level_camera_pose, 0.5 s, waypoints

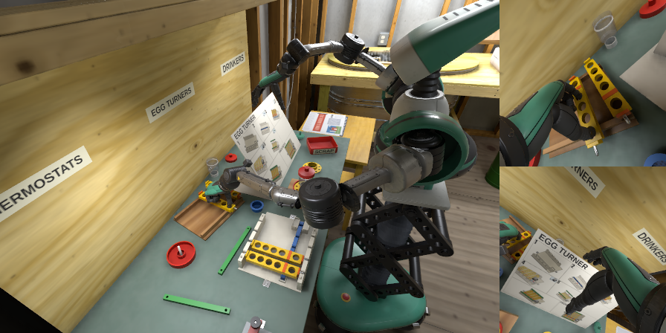R 45 405 930, 0 100 0, -92 0 40, 96, tips 15 -12 123, 21 106 124, 4 106 125, -13 107 122, -28 104 102. L -162 715 727, 0 100 0, 84 0 -54, 45, tips 15 -6 125, 15 -88 126, 6 -44 74, -10 -40 66, -21 -39 59. Base. Camera 754, -4 60 80, 100 7 0
R511601483500600500408500540096t500500500i500500500m500500500r500500500l500500500 L460679432500600500584500446045t500500500i500500500m500500500r500500500l500500500 B500500500

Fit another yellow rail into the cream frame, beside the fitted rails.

R511601482 L460679432500600500584500446043t500501500i500505500m500500499
